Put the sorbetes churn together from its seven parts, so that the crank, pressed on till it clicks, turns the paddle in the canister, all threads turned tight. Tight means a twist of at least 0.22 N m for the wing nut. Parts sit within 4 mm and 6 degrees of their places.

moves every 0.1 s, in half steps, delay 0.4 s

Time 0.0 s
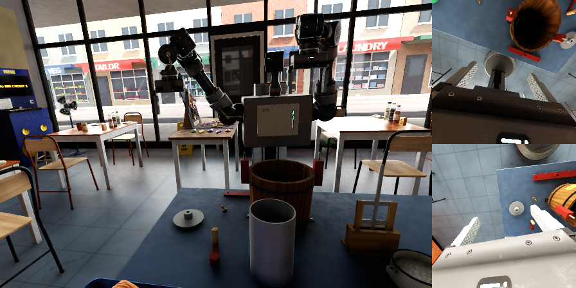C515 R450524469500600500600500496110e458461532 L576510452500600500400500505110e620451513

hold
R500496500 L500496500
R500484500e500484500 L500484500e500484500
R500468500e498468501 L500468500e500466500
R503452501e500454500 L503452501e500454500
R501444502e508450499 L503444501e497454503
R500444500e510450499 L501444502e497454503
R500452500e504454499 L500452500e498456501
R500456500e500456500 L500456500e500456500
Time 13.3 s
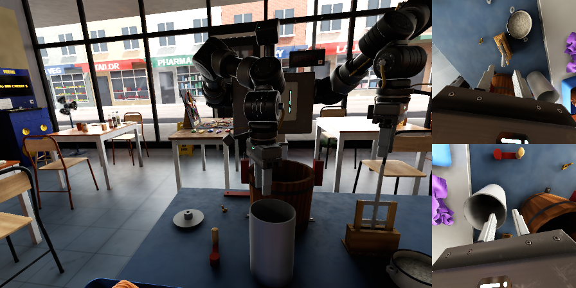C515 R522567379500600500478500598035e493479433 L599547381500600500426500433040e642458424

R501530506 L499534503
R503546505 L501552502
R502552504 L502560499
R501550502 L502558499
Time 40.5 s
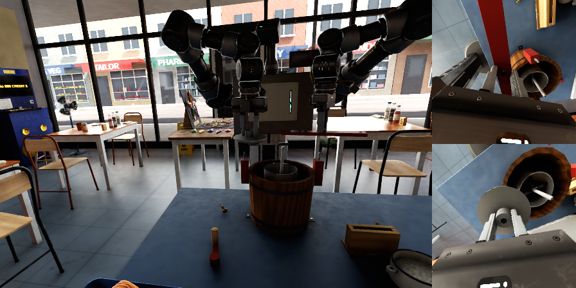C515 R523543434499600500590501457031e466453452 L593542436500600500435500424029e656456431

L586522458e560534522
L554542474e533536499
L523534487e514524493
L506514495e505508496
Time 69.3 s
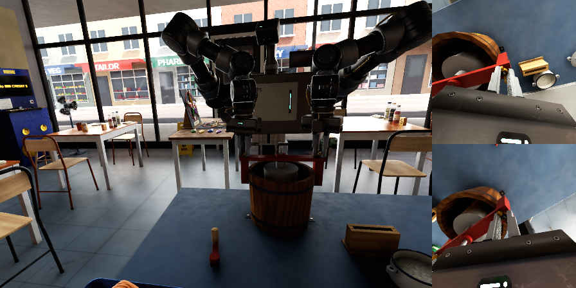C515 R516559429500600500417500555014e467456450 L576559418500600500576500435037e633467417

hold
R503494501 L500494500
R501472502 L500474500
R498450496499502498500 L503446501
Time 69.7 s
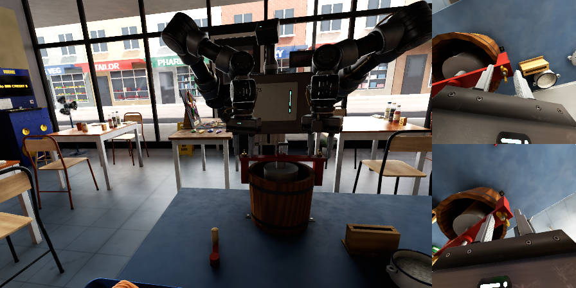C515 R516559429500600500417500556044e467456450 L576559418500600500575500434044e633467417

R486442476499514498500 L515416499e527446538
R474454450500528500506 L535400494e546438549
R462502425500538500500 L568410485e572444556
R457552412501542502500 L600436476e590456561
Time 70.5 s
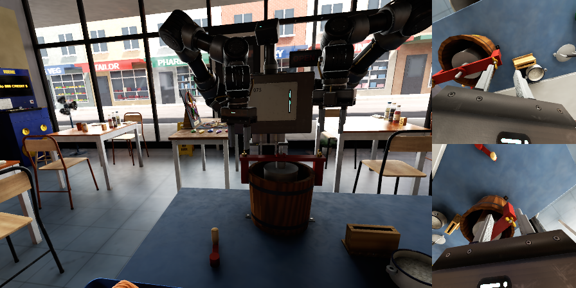C515 R508555413500600501436500577050e464456451 L592536415500600500575500434044e648453430

R453596416498546501500e497610453 L539490492e522496518
R452594414498544501500
R455594413500544500500
R457590416498542501500e533602466
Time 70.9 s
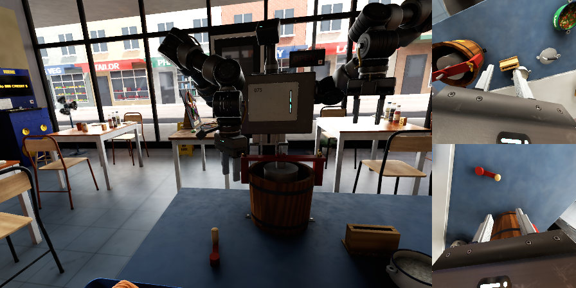C515 R500572398500600501460499592050e464474440 L610532411499600500575500434044e664450441

R464578431498536501500e535596472
R474558450498528501500
R486532471498516501500
hold
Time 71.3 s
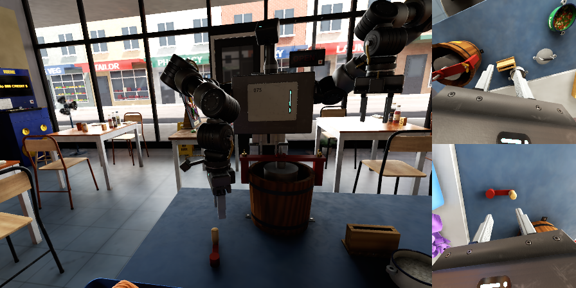C515 R491590380501600501490499599050e468494432 L611532410500600500575500434044e665450441

hold
hold
R500500500 L500500500
R500512500
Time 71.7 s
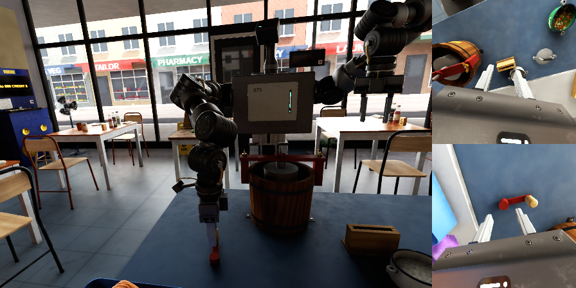C515 R487598373500600501503499600050e473504429 L611532410500600500575500434044e665450441

R502530499
R503544501
R502548499e507544497
R500550500e507548497
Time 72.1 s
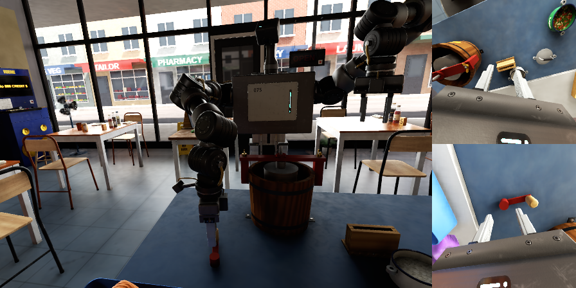C515 R487599374500600500503500600050e473505429 L611532410500600500575500434044e665450441

R500550500
R500546500
R500542500
R500532500498500501460
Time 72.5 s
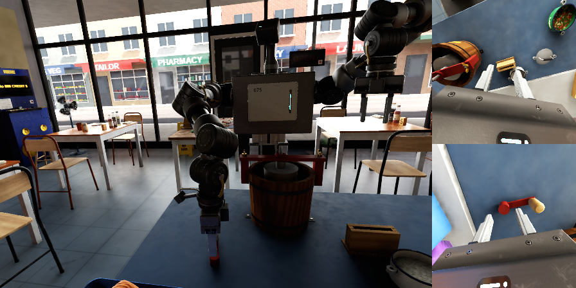C515 R487609373500600500503500600050e474513429 L611532410500600500575500434044e665450441

R500516500498500501460
R503504501500500500460
R500500500500500500468
hold
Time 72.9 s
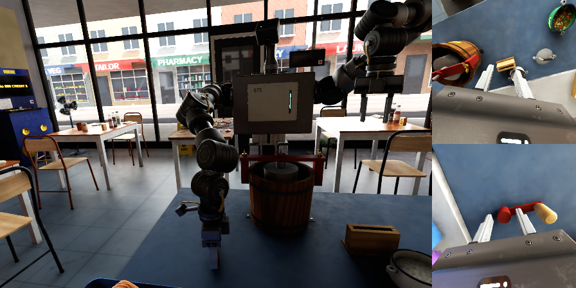C515 R488617373500600500503500600039e476520429 L611532410500600500575500434044e665450441

hold
R500486500
R500464500
R500430500
R499398503500498500500
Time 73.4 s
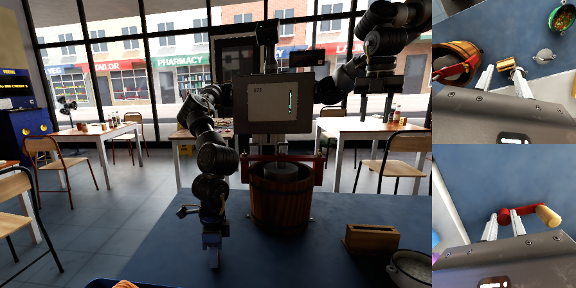C515 R488617373500600500503500600027e477520429 L611532410500600500575500434044e665450441

R505376506500484500500
R512368512502466499500
R529374524502452499500e490396516
R545382538502448499500e493396521
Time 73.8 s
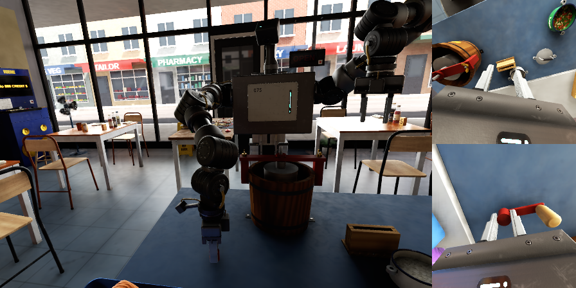C515 R488605373500600499502501600027e473511429 L611532410500600500575500434044e665450441

R559394553500446500500e496404524
R573408564502446499500
R584422573503446501500
R590434576503446501500
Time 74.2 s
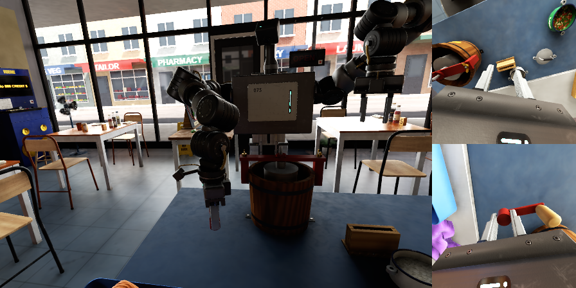C515 R492582376500600499478501598027e469490432 L611532410500600500575500434044e665450441

R594438579502446499500
R594440579502446499500
R592440580502446499500
R594440579502446499500e547442519
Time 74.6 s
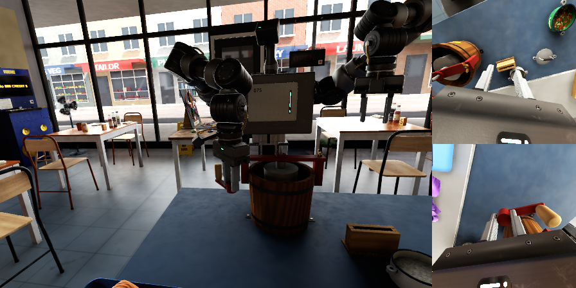C515 R506565389500600499444500583027e471475437 L611532410500600500575500434044e665450441

R594440579500448500500
R594440579500448500500
R583448571502452499500
R567456556502460499500
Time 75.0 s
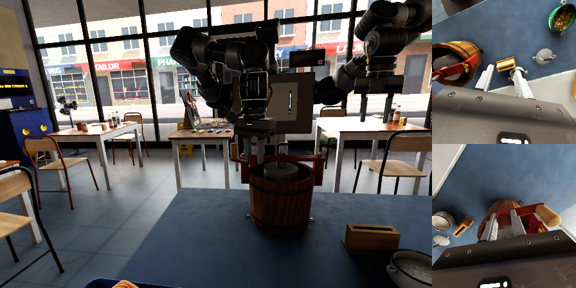C515 R525553405500600500418500557027e477464441 L611532410500600500575500434044e665450441

R544472536502474499500
R519486517
hold
hold
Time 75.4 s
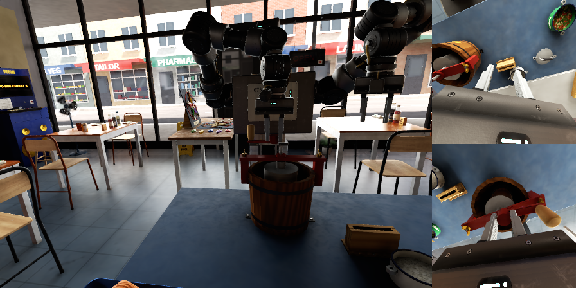C515 R542541420500600499403500525027e487455445 L611532410500600500575500434044e665450441

hold
R500520500
R500540500501498502500
R500550500
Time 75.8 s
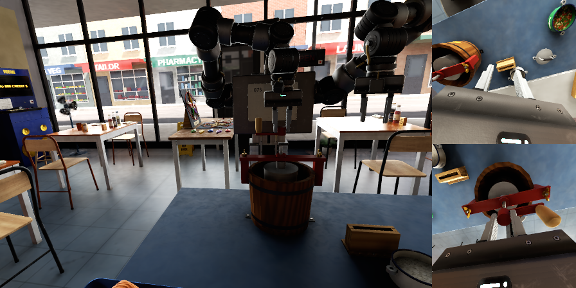C515 R546539423501600500402501518027e489454446 L611532410500600500575500434044e665450441

R500542500
R500532500
R501524502
R501520502
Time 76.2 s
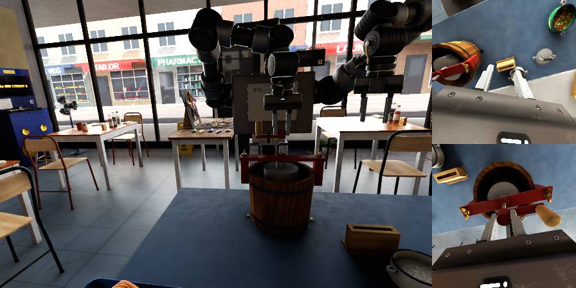C515 R546544423500600500401500517027e490458443 L611532410500600500575500434044e665450441

R500520500e503508496
R500520500e503506496
R498520501
R498522501
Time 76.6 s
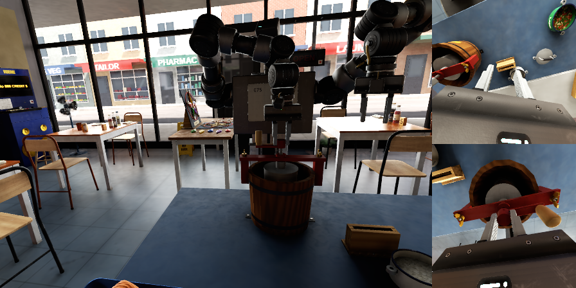C515 R546550423500600500401500517027e490462441 L611532410500600500575500434044e665450441

R498528501500500500500
R497530499
hold
hold
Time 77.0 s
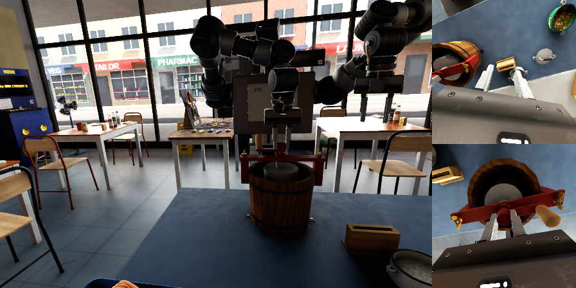C515 R546553423500600500401500517027e490462440 L611532411500600500575500434044e665450441

R497514499
R497504499502500499521
R499502498
R500500500
hold
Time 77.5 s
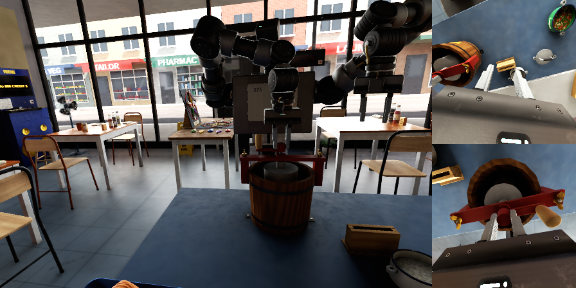C515 R546553423500600499401500517027e490462441 L611532411500600500575500434044e665450441

R497496504
R498472501
R500442500
R502406499
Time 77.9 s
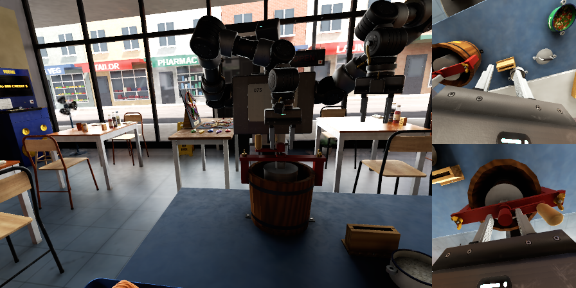C515 R546553423500600500401500517048e490462441 L611532410500600500575500434044e665450441

R501388502
R501394502
R501420502e509452542
R500456500
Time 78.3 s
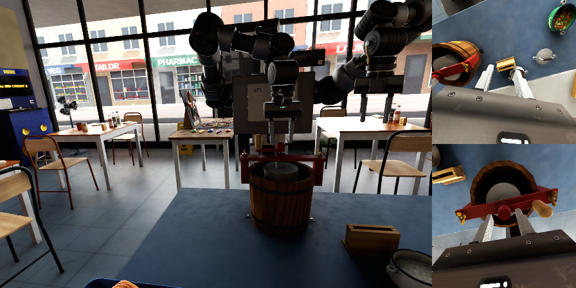C515 R546539423500600500401500517048e489456445 L611532410500600500575500434044e665450441

R499484498
hold
hold
hold
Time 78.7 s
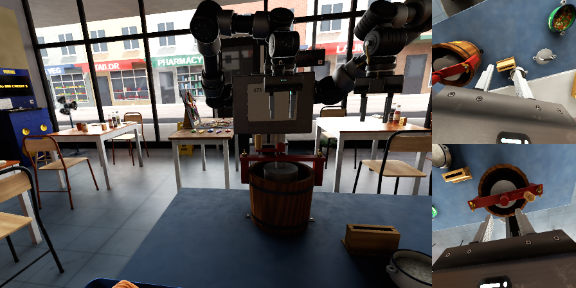C515 R546525423500600500401500517048e490446453 L611532410500600500575500434044e665450441

hold
hold
hold
R500500500
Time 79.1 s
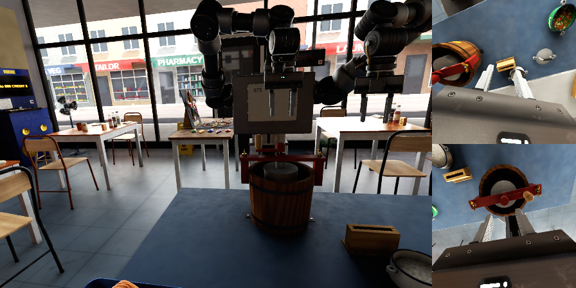C515 R546525423500600500401500517048e490446453 L611532410500600500575500434044e665450441

hold
hold
hold
hold
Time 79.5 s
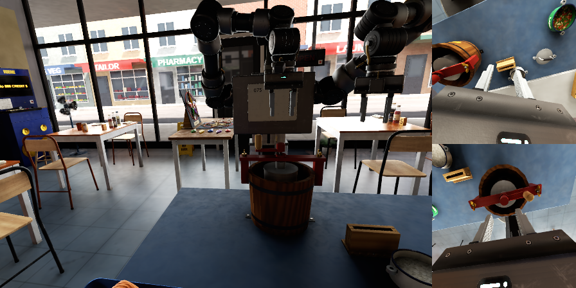C515 R546525423500600500401500517048e490446453 L611532410500600500575500434044e665450441

hold
hold
hold
hold
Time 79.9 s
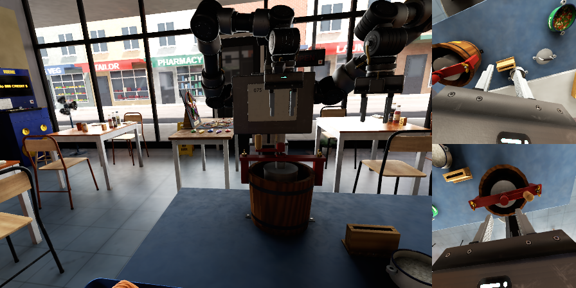C515 R546525423500600500401500517048e491446453 L611532410500600500575500434044e665450441

done
